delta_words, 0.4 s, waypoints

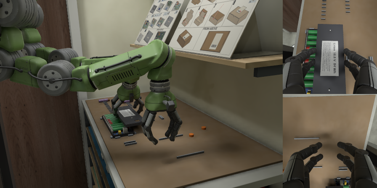R 45 335 749, -1 100 0, -95 -1 -31, 39, tips 19 -28 146, 18 28 146, -18 27 147, -18 -28 147. L -83 352 1083, -16 86 48, 95 0 31, 70, tips 18 43 146, 18 -43 146, -18 -48 146, -18 48 146. Base. Camera 1279, -1 25 97, 100 5 0

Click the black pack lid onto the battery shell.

R right 0 open 1t500500500i500500500m500500500r500499500 L left 20 down 1 near 6 tipaway 0t500500500i500500500m500542490r500457491 B500500500
